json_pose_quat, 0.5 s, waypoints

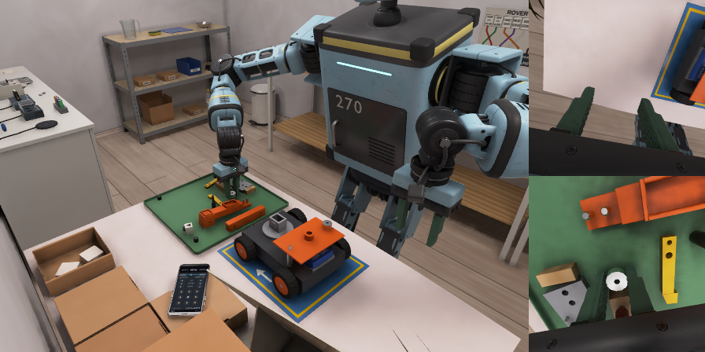R 354 -306 819, 1 0 -100, 100 1 1, 23. L 364 336 1052, 0 1 -100, 2 -100 -1, 55. Base. Camera 945 579 1517, -55 -66 -51, -76 65 -2
{"right": {"position": [0.354, -0.306, 0.819], "rotation": [0.004, 0.704, 0.710, 0.003], "gripper": 0.023}, "left": {"position": [0.364, 0.336, 1.052], "rotation": [0.003, -1.000, -0.008, -0.002], "gripper": 0.055}, "base": [0.000, 0.000, 0.000]}

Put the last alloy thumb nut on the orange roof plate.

{"right": {"position": [0.363, -0.279, 0.862], "rotation": [0.004, 0.662, 0.750, 0.005], "gripper": 0.001}, "left": {"rotation": [0.004, -1.000, -0.004, -0.001]}}
